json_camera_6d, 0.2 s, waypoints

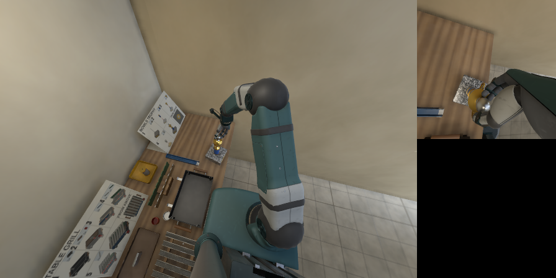R 62 -15 889, -45 76 47, 60 -13 79, 37, tips 15 21 124, 21 73 125, 4 73 126. Camera 1026, 0 -52 -85
{"arm": {"position": [0.062, -0.015, 0.889], "rotation": [-0.658, -0.639, 0.398, 0.602, -0.129, 0.788], "gripper": 0.037, "thumb": [0.015, 0.021, 0.124], "index": [0.021, 0.073, 0.125], "middle": [0.004, 0.073, 0.126]}}

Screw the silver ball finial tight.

{"arm": {"position": [0.060, -0.014, 0.889], "rotation": [-0.944, -0.279, 0.178, 0.267, -0.323, 0.908], "gripper": 0.038, "thumb": [0.015, 0.020, 0.125], "index": [0.021, 0.073, 0.125], "middle": [0.004, 0.073, 0.126]}}
